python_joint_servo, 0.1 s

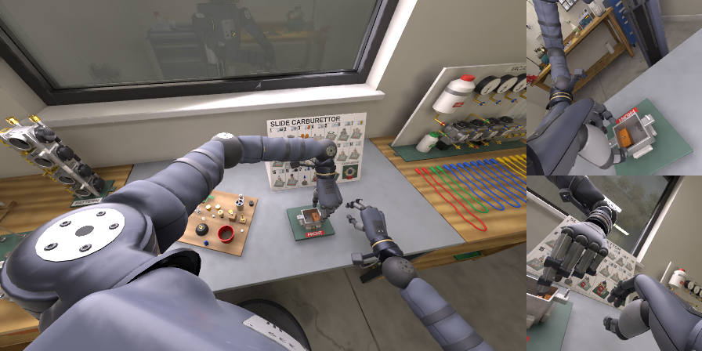R joints 27 39 -60 100 -46 -15 99, 561 -49 71, 52 49 -70, 64 31 70, 23, tips 15 28 125, 24 66 125, 6 65 125, -10 40 66, -21 40 59. L joints 72 21 -87 69 113 -83 -95, 497 51 76, -1 0 -100, 75 66 -1, 29, tips 15 -17 125, 15 -80 126, 6 -44 74, -10 -40 65, -22 -40 59. Torso joints 722. Base. Head 32 48. Camera 116 42 632, 56 36 -74, 54 -84 0
right.servo_j([0.472, 0.681, -1.050, 1.748, -0.794, -0.267, 1.731])
right.gripper.move(0.023)
right.move_thumb(0.015, 0.028, 0.125)
right.move_index(0.024, 0.066, 0.125)
right.move_middle(0.006, 0.065, 0.125)
right.move_ring(-0.010, 0.040, 0.066)
right.move_little(-0.021, 0.040, 0.059)
left.servo_j([1.250, 0.365, -1.511, 1.197, 1.970, -1.450, -1.666])
left.gripper.move(0.029)
left.move_thumb(0.015, -0.017, 0.125)
left.move_index(0.015, -0.080, 0.126)
left.move_middle(0.006, -0.044, 0.074)
left.move_ring(-0.010, -0.040, 0.065)
left.move_little(-0.022, -0.040, 0.059)
torso.move(0.722)
base.move(0.000, 0.000, 0.000)
head.move(0.566, 0.838)

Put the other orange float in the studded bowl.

right.move_middle(0.006, 0.066, 0.125)
left.servo_j([1.250, 0.364, -1.511, 1.196, 1.969, -1.449, -1.665])
left.gripper.move(0.028)
left.move_index(0.015, -0.076, 0.126)
left.move_middle(0.006, -0.043, 0.074)
left.move_ring(-0.010, -0.040, 0.066)
left.move_little(-0.021, -0.040, 0.059)
